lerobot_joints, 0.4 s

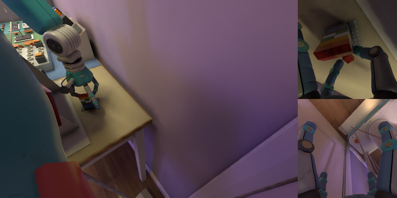R joints 11 39 -86 97 -164 60 172, 122 -222 671, -1 0 -100, 0 100 0, 126, tips 0 -73 123, 72 0 123, 0 72 123, -72 0 123. L joints 39 90 -102 114 51 -34 53, 209 499 838, 1 4 -100, -100 5 0, 26, tips 0 20 123, 94 0 110, 0 -19 123, -95 0 109. Torso joints 591. Base. Head 47 45. Camera 131 60 1188, 48 52 -71, 73 -68 0
{"right_j1.pos": 11.3, "right_j2.pos": 38.7, "right_j3.pos": -86.0, "right_j4.pos": 97.2, "right_j5.pos": -164.0, "right_j6.pos": 59.9, "right_j7.pos": 171.9, "right_grip.pos": 100, "right_thumb_x.pos": 0.0, "right_thumb_y.pos": -72.6, "right_thumb_z.pos": 123.2, "right_index_x.pos": 72.4, "right_index_y.pos": 0.0, "right_index_z.pos": 123.3, "right_middle_x.pos": 0.0, "right_middle_y.pos": 72.4, "right_middle_z.pos": 123.3, "right_ring_x.pos": -72.4, "right_ring_y.pos": 0.0, "right_ring_z.pos": 123.3, "left_j1.pos": 39.3, "left_j2.pos": 89.5, "left_j3.pos": -101.8, "left_j4.pos": 113.7, "left_j5.pos": 50.7, "left_j6.pos": -33.8, "left_j7.pos": 53.3, "left_grip.pos": 21, "left_thumb_x.pos": 0.0, "left_thumb_y.pos": 20.2, "left_thumb_z.pos": 123.5, "left_index_x.pos": 94.5, "left_index_y.pos": 0.0, "left_index_z.pos": 110.1, "left_middle_x.pos": 0.0, "left_middle_y.pos": -19.4, "left_middle_z.pos": 123.1, "left_ring_x.pos": -95.3, "left_ring_y.pos": 0.0, "left_ring_z.pos": 109.1, "t1.pos": 591.1, "forward.pos": 0.0, "left.pos": 0.0, "turn_left.pos": 0.0, "pan.pos": 47.0, "tilt.pos": 45.0}

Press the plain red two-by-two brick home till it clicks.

{"right_j1.pos": 11.3, "right_j2.pos": 38.7, "right_j3.pos": -86.0, "right_j4.pos": 97.3, "right_j5.pos": -164.0, "right_j6.pos": 59.9, "right_j7.pos": 171.9, "right_grip.pos": 100, "right_thumb_x.pos": 0.0, "right_thumb_y.pos": -72.5, "right_thumb_z.pos": 123.2, "right_index_x.pos": 72.3, "right_index_y.pos": 0.0, "right_index_z.pos": 123.3, "right_middle_x.pos": 0.0, "right_middle_y.pos": 72.3, "right_middle_z.pos": 123.3, "right_ring_x.pos": -72.3, "right_ring_y.pos": 0.0, "right_ring_z.pos": 123.3, "left_j1.pos": 42.5, "left_j2.pos": 90.3, "left_j3.pos": -104.3, "left_j4.pos": 114.3, "left_j5.pos": 54.3, "left_j6.pos": -34.0, "left_j7.pos": 51.8, "left_grip.pos": 23, "left_thumb_x.pos": 0.0, "left_thumb_y.pos": 21.6, "left_thumb_z.pos": 123.5, "left_index_x.pos": 96.5, "left_index_y.pos": 0.0, "left_index_z.pos": 108.2, "left_middle_x.pos": 0.0, "left_middle_y.pos": -21.0, "left_middle_z.pos": 123.4, "left_ring_x.pos": -95.6, "left_ring_y.pos": 0.0, "left_ring_z.pos": 108.9, "t1.pos": 590.7, "forward.pos": 0.2, "left.pos": 0.0, "turn_left.pos": 0.0, "pan.pos": 46.9, "tilt.pos": 44.9}
